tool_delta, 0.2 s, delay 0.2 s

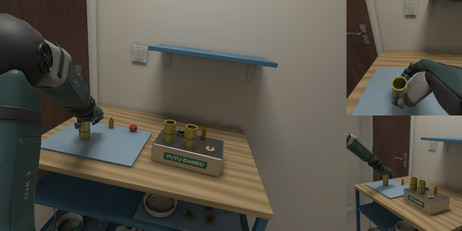R -313 377 747, -53 78 33, 53 0 85, 57, tips 15 11 124, 24 83 125, 6 83 125. Camera 458, 4 37 93, 99 -12 0

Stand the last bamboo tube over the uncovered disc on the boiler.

R500500505500500500499t500501500i500499500m500499500
